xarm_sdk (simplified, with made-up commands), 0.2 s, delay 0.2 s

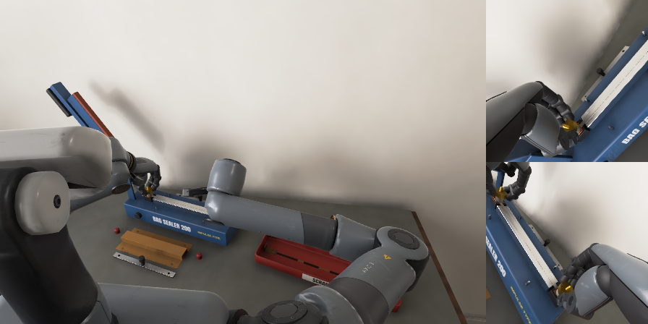R 526 -57 108, 4 2 -100, 99 15 4, 15, tips 16 32 123, 25 63 125, 6 64 124, -13 40 61. L 598 186 109, 11 18 -98, -92 39 -3, 15, tips 18 -32 123, 25 -65 126, 6 -62 124, -13 -40 61. Camera -93 -185 673, 83 9 -55, 10 -99 -2
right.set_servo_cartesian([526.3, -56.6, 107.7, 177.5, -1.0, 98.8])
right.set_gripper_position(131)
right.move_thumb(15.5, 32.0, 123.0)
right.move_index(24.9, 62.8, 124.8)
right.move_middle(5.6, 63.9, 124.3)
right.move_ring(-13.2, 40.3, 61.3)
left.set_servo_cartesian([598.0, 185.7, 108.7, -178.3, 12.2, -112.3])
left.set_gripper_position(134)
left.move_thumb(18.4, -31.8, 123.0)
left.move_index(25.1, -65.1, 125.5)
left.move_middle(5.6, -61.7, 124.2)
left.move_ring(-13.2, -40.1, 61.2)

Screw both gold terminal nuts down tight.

right.set_servo_cartesian([527.2, -55.8, 107.6, 177.9, -0.4, 57.8])
right.set_gripper_position(2)
right.move_thumb(21.9, 67.1, 105.9)
right.move_index(22.9, 41.7, 116.8)
right.move_middle(5.6, 44.9, 116.3)
right.move_ring(-13.2, 41.4, 57.4)
left.set_servo_cartesian([596.8, 186.2, 109.3, -177.9, 11.5, -153.2])
left.set_gripper_position(1)
left.move_thumb(20.6, -68.5, 104.9)
left.move_index(23.1, -40.0, 114.5)
left.move_middle(5.6, -44.7, 115.3)
left.move_ring(-13.2, -41.1, 57.3)
